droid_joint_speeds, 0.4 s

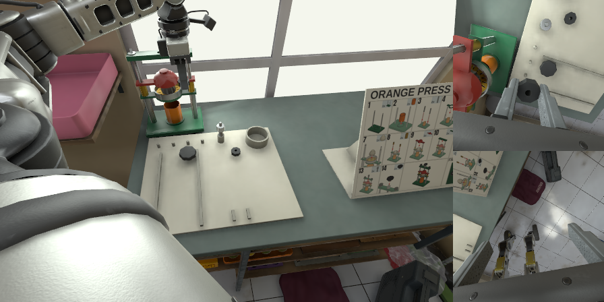R joints 124 33 -109 73 -63 99 -143, 505 -211 407, 0 0 -100, 0 -100 0, 110. L joints 75 77 -67 87 86 -98 153, 417 487 240, 0 0 -100, -58 -81 0, 29. Torso joints 469. Base. Head 41 48. Camera 99 52 540, 50 44 -74, 66 -75 0

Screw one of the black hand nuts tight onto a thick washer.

[0.00, 0.00, 0.00, 0.00, 0.00, 0.00, 0.00, 0.00, 0.40, -0.37, 0.03, -0.72, -0.20, -0.36, 0.06, 1.00, 0.000, 0.000, 0.000, 0.000, 0.00, 0.00]
